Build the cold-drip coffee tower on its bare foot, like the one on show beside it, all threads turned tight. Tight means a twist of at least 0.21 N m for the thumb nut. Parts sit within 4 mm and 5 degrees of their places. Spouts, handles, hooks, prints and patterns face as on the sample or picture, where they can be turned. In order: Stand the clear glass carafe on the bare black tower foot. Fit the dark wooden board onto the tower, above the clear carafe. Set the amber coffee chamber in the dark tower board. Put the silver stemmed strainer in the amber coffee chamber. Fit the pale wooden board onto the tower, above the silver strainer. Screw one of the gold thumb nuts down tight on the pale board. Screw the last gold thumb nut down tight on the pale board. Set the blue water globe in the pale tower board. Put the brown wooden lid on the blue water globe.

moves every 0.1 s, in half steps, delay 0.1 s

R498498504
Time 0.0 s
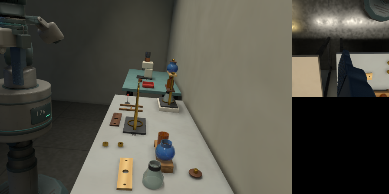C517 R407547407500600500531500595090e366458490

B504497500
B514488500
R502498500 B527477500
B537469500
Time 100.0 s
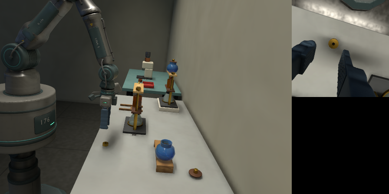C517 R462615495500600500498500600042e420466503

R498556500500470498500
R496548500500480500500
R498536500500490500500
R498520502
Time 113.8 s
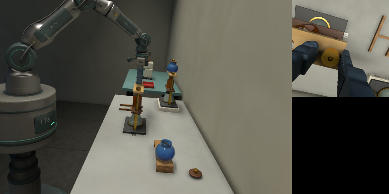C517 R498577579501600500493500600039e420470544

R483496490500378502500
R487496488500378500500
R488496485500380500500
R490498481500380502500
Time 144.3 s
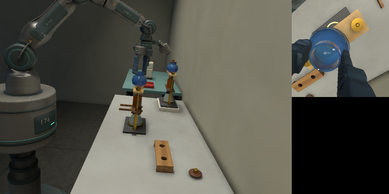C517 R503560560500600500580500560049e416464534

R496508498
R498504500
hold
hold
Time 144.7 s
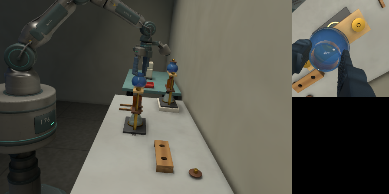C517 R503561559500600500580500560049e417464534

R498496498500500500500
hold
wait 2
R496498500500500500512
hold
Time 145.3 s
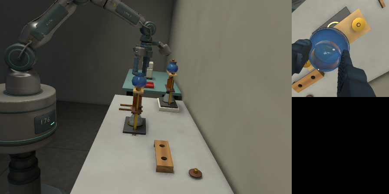C517 R503561559500600500580500560049e417464534

hold
hold
hold
hold
R498486500500500498509
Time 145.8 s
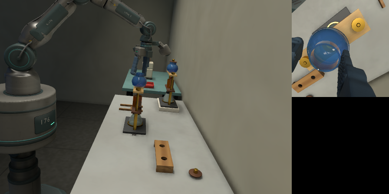C517 R503561559500600500580500560061e417464534

R502472498
R514456483500496498500
R528458463502492500500
R545488441502486500500
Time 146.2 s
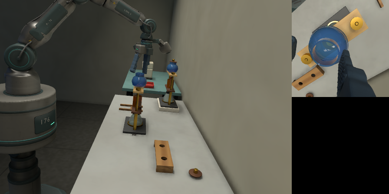C517 R504557559501600500580499560070e416464533

R556526428502478500500
R559550422500474500500
R557558422500474500500
R553558423500474500500
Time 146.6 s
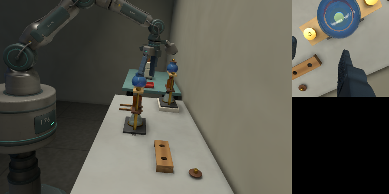C517 R515560546500600501571499571070e424469528

R551560421500474498500
R547560421500474498500
R543562418500474498500
R541562418500472498500
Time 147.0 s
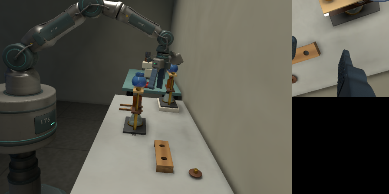C517 R525572530500600501557499583070e435480522

R537564418500474498500
R531564417500474498500
R526564414500474498500
R518566411500474498500
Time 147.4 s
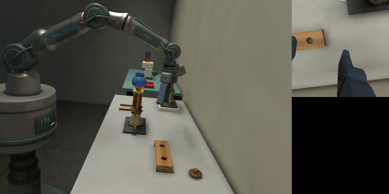C517 R533586514500600502540498592070e443491514

R512568411500474498500
R504568412500474498500
R500568413500474498500
R496568413500474498500
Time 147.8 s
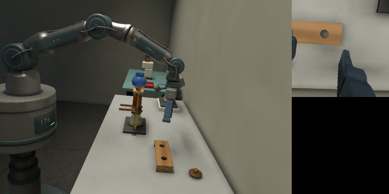C517 R536600496500600502522498598070e448502505

R495570417500474500500
R496568431500480500500
R498562449500486498500
R497548472
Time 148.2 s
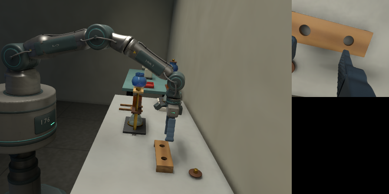C517 R536614479499600503505497600070e451512496

R496534483
R496516496498500500500
hold
hold
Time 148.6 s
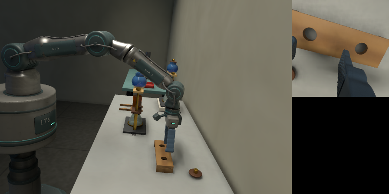C517 R536623475500600503501497600070e452518493

R498496500
hold
hold
B504499500
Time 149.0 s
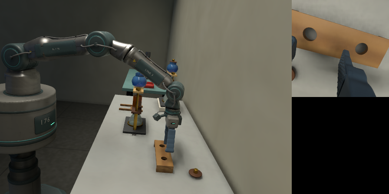C517 R536623475500600502501498600070e452518493

B514495500
B529489500
B542484500
B551481500
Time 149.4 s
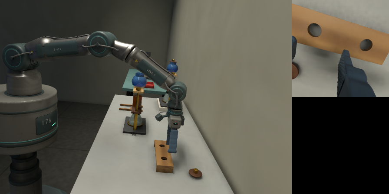C517 R540622472500600502501498600070e456518490

B554480501
B551481501
B543484500
B530488500
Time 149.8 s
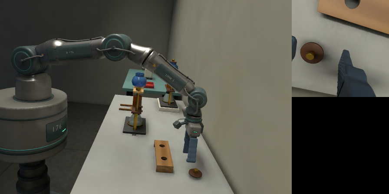C517 R558623458500600503501497600070e473518477

B515494500
hold
hold
hold
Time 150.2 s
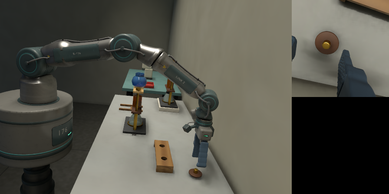C517 R564622453500600503501497600070e480517471

hold
hold
hold
hold
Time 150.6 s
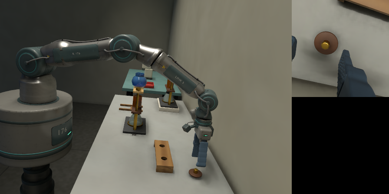C517 R564623453500600503501497600070e480518471

R496514500
R496534498
R496550498
R498550498
R498546498
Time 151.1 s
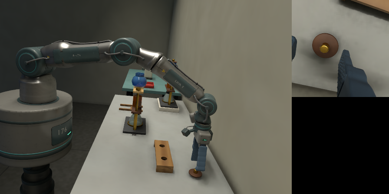C517 R564629453500600503501497600070e481522471

R496540498
R496530498
R498520498
R498508498
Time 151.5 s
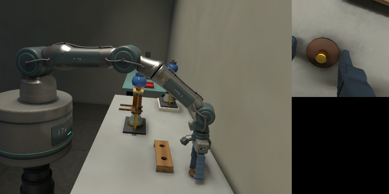C517 R564637452500600503501497600070e482528470

hold
hold
hold
R498498500500500498474
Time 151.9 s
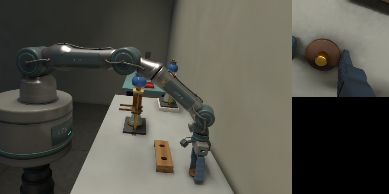C517 R564639452500600503501497600070e482530470

hold
R498498500500500500500
hold
hold
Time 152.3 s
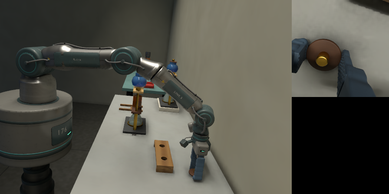C517 R564639452500600502501498600054e482529470

hold
R493472505
R488444513
R478414534
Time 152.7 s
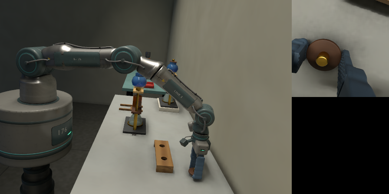C517 R564636453500600503501497600054e482528470

R464408554
R456410571
R449420579
R446428585
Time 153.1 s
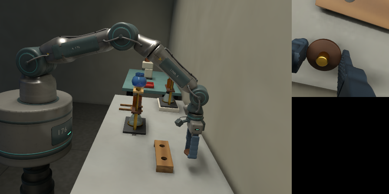C517 R557619464501600502501498600054e477507476

R444428586
R444428586
R444428586
R446428585
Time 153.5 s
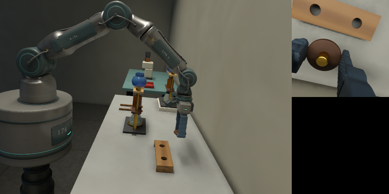C517 R546606481501600502501498600054e469488485

R446428585
R444428584
R444428584
R444428584
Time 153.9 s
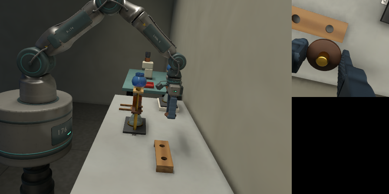C517 R536592499501600502501498600054e459474494

R446428585
R446428585
R446428585
R446428585
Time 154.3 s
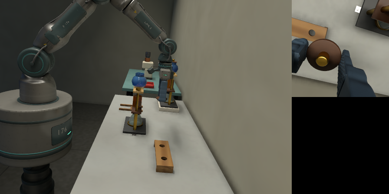C517 R526578516501600502501498600054e447464502

R444428584
R444428584
R444430584
R446430585
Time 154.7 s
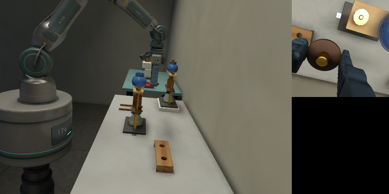C517 R515564533501600502501498600054e435456507

R446430585
R444434588
R444444588
R449472581
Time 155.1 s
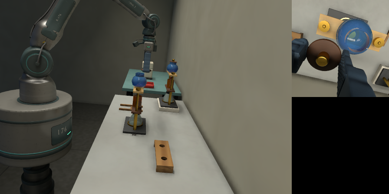C517 R504551551500600502501498600054e425452511

R456502566
R471526541
R486530517
R496520502
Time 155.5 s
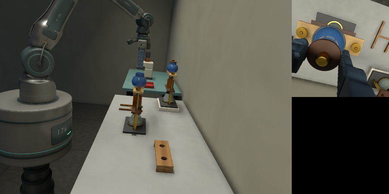C517 R497552563500600502501498600054e422452516

R496506498
hold
hold
hold
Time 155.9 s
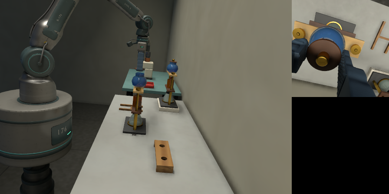C517 R497554563500600503501497600054e422452516

R500500498500498498500
R500504498
R502506496500500496500
R502506496499502494500
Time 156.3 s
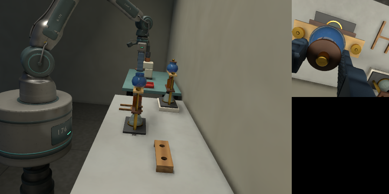C517 R497555563501600503500497600054e422452516

R500506496
R498508498
R498508498
R498508498
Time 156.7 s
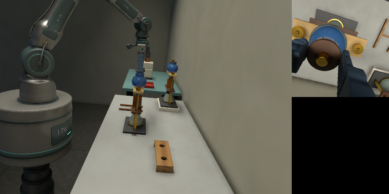C517 R498557563503600502501498600054e422452517

R496508498
R496508500
R498506500
R498506500
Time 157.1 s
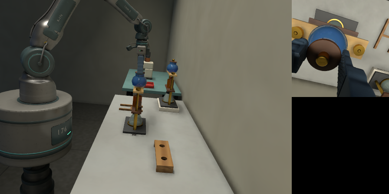C517 R498559563503600502501498600054e423453517

R496506498
R498498500
hold
hold
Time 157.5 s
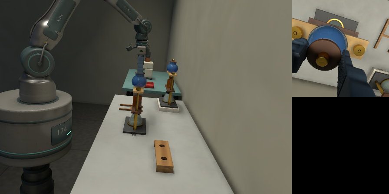C517 R498560563503600502501498600054e423453517

R496498498
hold
hold
R496498498500500500512
hold
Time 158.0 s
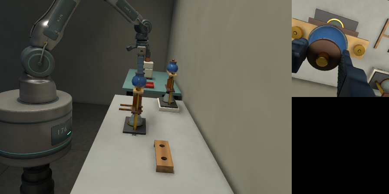C517 R498560563503600502501498600054e423453517

hold
hold
hold
R498496500
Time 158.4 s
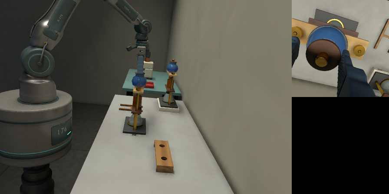C517 R498560563503600502501498600066e423453517

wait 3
R498484500
R498466502
R494442501
R487426494
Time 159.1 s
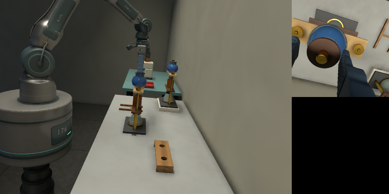C517 R498557563503600502501498600066e422452517

R462426480
R438436463
R419458453
R411476448
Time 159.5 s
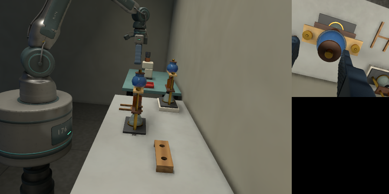C517 R492544560504600502501498600066e413447511

R409494448
R415506450
R436520463
R462528478
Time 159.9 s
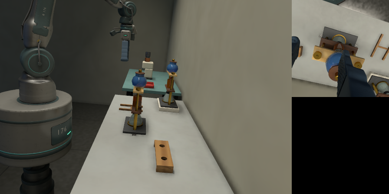C517 R474542550504600503501497600066e397443501

R483522490
hold
hold
hold
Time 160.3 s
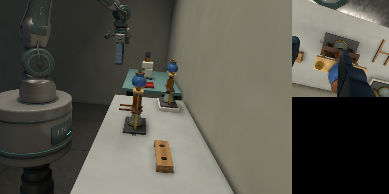C517 R470546547503600502501498600066e395442499

hold
hold
hold
hold
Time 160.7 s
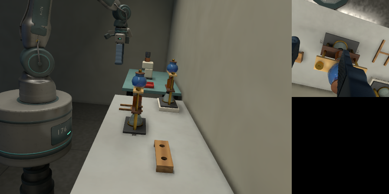C517 R470546547503600502501498600066e395442499

hold
hold
hold
hold
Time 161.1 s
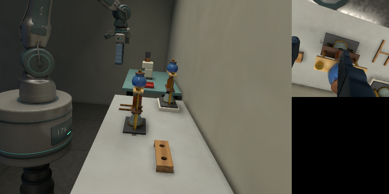C517 R470546547503600502501498600066e395442499

done
